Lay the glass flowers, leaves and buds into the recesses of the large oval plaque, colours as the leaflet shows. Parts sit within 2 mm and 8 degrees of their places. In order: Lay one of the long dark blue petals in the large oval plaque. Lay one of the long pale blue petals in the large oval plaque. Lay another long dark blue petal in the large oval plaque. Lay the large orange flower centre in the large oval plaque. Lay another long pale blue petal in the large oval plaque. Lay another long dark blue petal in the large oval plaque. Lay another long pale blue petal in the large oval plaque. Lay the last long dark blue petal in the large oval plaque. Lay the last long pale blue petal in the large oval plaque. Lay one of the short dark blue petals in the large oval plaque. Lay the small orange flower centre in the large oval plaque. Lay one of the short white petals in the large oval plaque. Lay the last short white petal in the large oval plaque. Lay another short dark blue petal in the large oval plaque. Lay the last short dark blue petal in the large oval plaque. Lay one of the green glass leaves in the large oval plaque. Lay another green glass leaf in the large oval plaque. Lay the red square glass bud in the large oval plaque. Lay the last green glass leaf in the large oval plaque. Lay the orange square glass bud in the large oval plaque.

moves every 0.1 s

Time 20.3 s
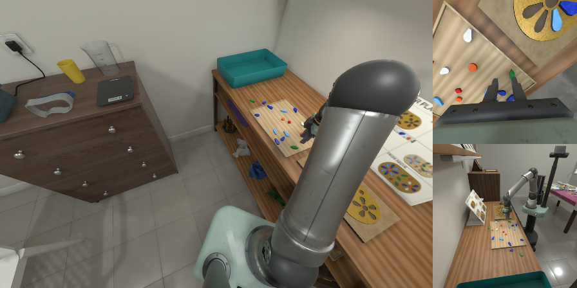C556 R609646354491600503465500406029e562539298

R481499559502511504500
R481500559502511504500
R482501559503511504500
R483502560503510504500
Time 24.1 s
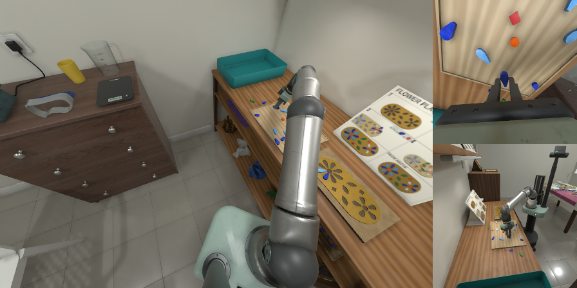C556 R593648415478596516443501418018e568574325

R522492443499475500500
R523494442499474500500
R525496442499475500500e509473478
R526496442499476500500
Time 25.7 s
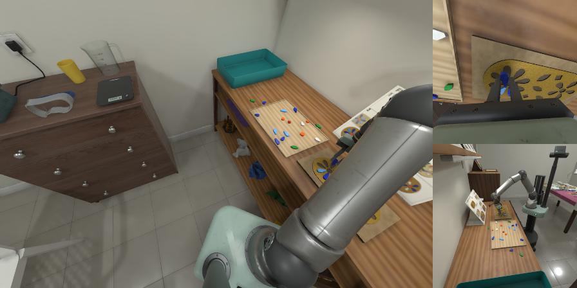C556 R640651324479596482568501426018e589545292

R502508497
R499505500
R500503501
hold
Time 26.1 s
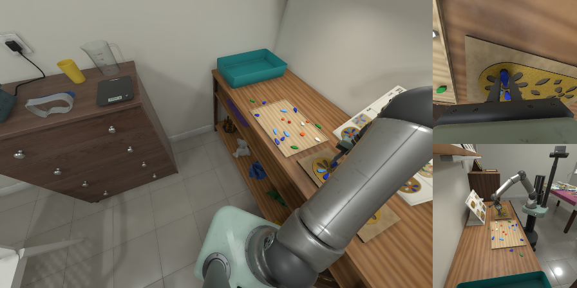C556 R640654323480596481569500427018e590546293

hold
hold
R500502500
R500505500
R500506500
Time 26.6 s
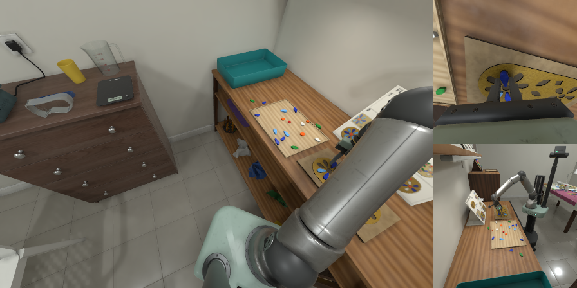C556 R640655323480596481569500427018e590546293

R500505500
R500503500
hold
hold
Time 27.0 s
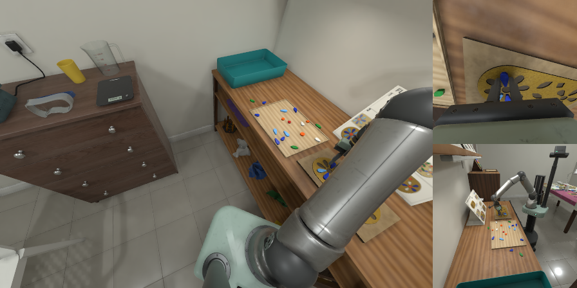C556 R640656323480596481569500427018e591547294

R500500500500500500510
R500500500500500500506
hold
hold
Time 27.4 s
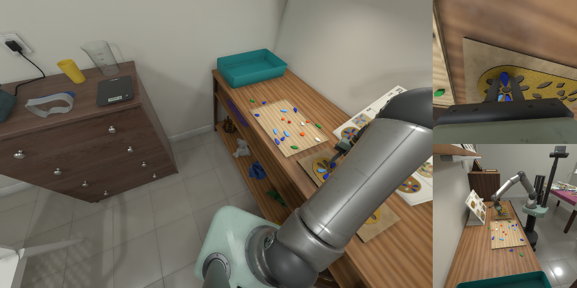C556 R640656323480596481569500427024e591547294

hold
hold
R500495500
R499489501500500500510
R497486507501500499500
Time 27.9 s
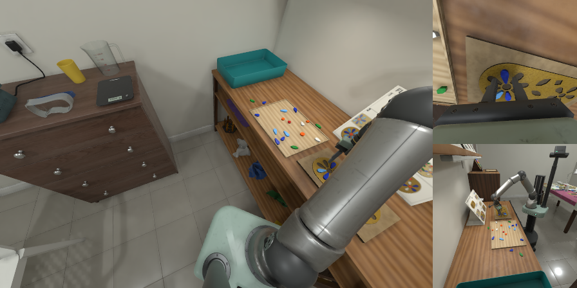C556 R640653324480596482568500427034e590546293

R494487515502499498500
R490489528503499497500
R486492539504499495500
R483495547505498494500
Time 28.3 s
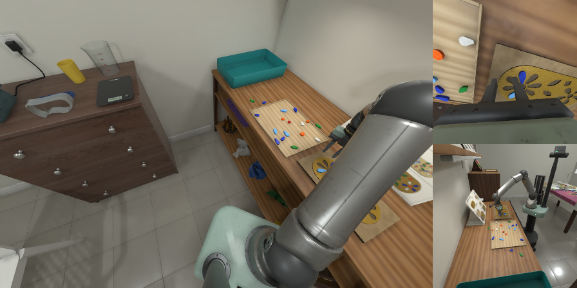C556 R636649335485598485569500428034e585544294

R481498551506497494500
R481501552506497494500
R481503551506498494500
R483507548506498495500
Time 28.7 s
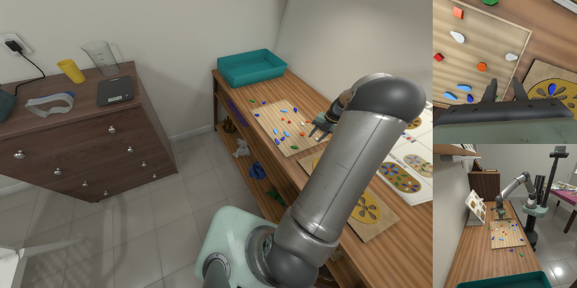C556 R626649361496600495572500431034e579547301

R485509542506498496500
R489511530504499497500
R492512519503499498500
R497510509
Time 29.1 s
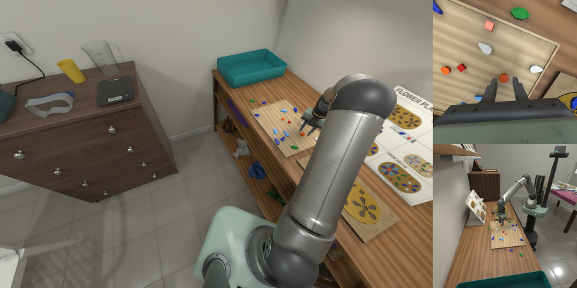C556 R622654372500600500574500433034e577552307

R499506502
R500502500500500499500
hold
R500500500500500500500
